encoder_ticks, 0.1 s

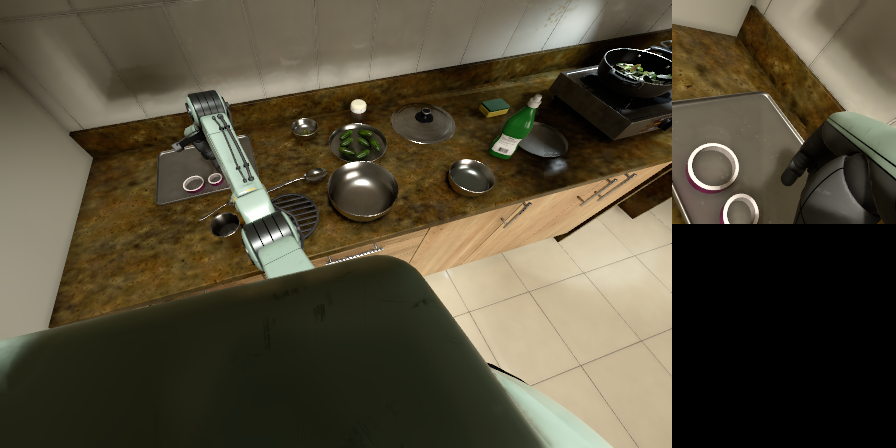R joints -106 54 59 9 -77 -14, -187 749 934, 0 0 -100, -51 86 0, 33, tips 19 20 149, 20 92 150, 8 52 89, -13 49 80. Torso joints 560. Base. Head 76 58. Camera 46 67 1526, 13 51 -85, 97 -24 0
842,2660,2720,2154,1172,1887,33,19,20,149,20,92,150,8,52,89,-13,49,80,560,0,0,2048,2914,2707

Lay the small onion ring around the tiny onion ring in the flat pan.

834,2644,2709,2150,1201,1891,33,19,20,149,19,92,150,8,52,89,-13,48,79,560,0,0,2048,2913,2707
